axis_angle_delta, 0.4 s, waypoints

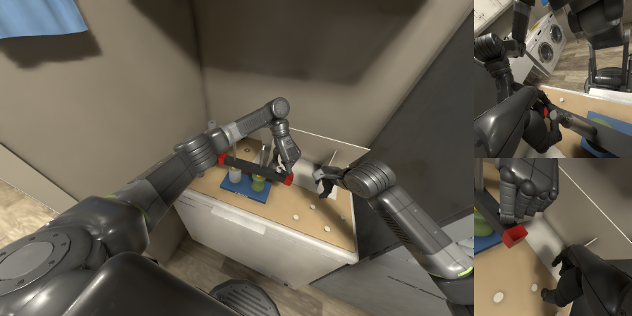R 501 -112 993, 0 2 -100, 96 27 1, 32, tips 15 14 124, 15 79 125, 6 43 74, -10 40 66, -22 39 59. L 500 40 1029, 0 0 -100, 64 76 0, 7, tips 18 -31 106, 19 -62 108, 6 -44 63, -10 -42 56, -22 -42 51. Base. Head 23 44. Camera 69 32 1481, 66 29 -70, 40 -92 0

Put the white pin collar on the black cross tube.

right position: 0.0 0.0 0.0; rotation: -1.00 -0.05 0.00 0.1; gripper: 3.2; thumb: 0.0 0.0 0.0; index: 0.0 0.0 0.0; middle: 0.0 0.0 0.0; ring: 0.0 0.0 0.0; little: 0.0 0.0 0.0
left position: -0.6 0.6 -0.2; rotation: -0.69 -0.24 -0.68 0.7; gripper: 0.0; thumb: 0.0 -0.6 -0.3; index: 0.1 0.9 -0.5; middle: 0.0 0.0 0.0; ring: 0.0 0.0 0.0; little: 0.1 0.1 0.1
base: 0.0 0.0 0.0
